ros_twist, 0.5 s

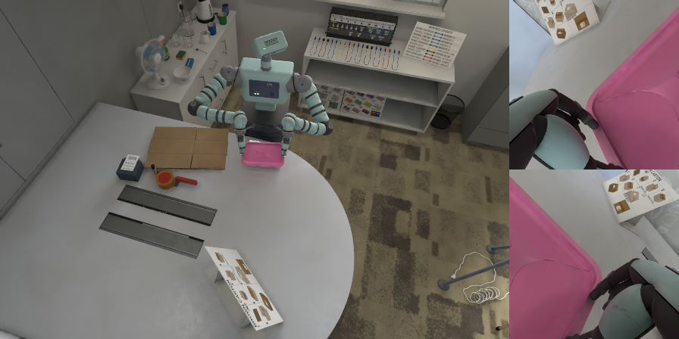R 445 -67 1161, -1 5 -100, 100 9 0, 33, tips 13 6 104, 13 66 105, 5 37 62. L 423 170 1161, 0 -5 -100, -100 -9 0, 33, tips 13 -7 105, 13 -68 106, 5 -37 62. Base. Camera 1660 230 2758, -56 -11 -82, -16 99 -2

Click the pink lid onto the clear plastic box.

right_twist: {linear: {x: -0.001, y: -0.005, z: -0.008}, angular: {x: 0.00, y: 0.00, z: 0.00}}
right_gripper: {position: 0.032}
right_thumb: {thumb_x: -0.002, thumb_y: 0.002, thumb_z: 0.000}
right_index: {index_x: -0.002, index_y: 0.007, index_z: 0.000}
right_middle: {middle_x: 0.000, middle_y: 0.000, middle_z: 0.000}
left_twist: {linear: {x: 0.000, y: -0.004, z: -0.008}, angular: {x: 0.00, y: 0.00, z: 0.00}}
left_gripper: {position: 0.032}
left_thumb: {thumb_x: 0.000, thumb_y: 0.000, thumb_z: 0.000}
left_index: {index_x: -0.002, index_y: -0.002, index_z: 0.000}
left_middle: {middle_x: 0.000, middle_y: 0.000, middle_z: 0.000}
cmd_vel: {linear: {x: 0.000, y: 0.000}, angular: {z: 0.000}}
